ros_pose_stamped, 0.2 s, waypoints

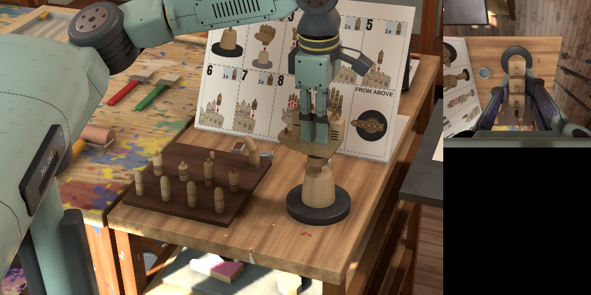R 507 -466 165, 0 0 -100, -94 35 0, 25. Base. Camera -573 -428 799, 84 10 -53, 8 -100 -6
pose: {position: {x: 0.5071, y: -0.4665, z: 0.1649}, orientation: {x: 0.571, y: -0.821, z: 0.000, w: 0.002}}
gripper: {position: 0.0253}
base: {forward: 0.0000, left: 0.0000, turn_left: 0.000}

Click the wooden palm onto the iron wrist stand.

pose: {position: {x: 0.5080, y: -0.4670, z: 0.1599}, orientation: {x: 0.571, y: -0.821, z: 0.000, w: 0.002}}
gripper: {position: 0.0009}
base: {forward: 0.0003, left: -0.0004, turn_left: 0.000}
